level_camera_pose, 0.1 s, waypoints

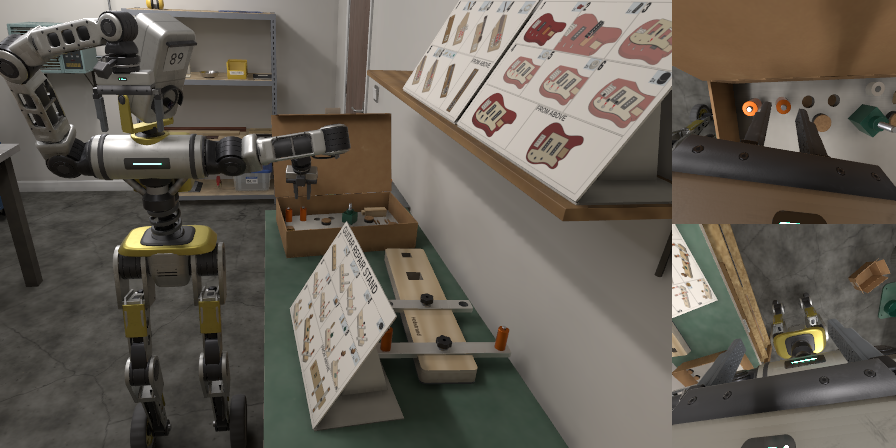R -452 271 1073, 0 100 0, -99 0 -13, 110. L -102 661 1661, 1 95 31, 100 0 -3, 34. Base. Camera 783, 2 42 91, 100 -4 0
R387568518500600500401500487110 L475665665501595531600500497034 B500500500

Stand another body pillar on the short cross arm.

L475675666501595531600500497034
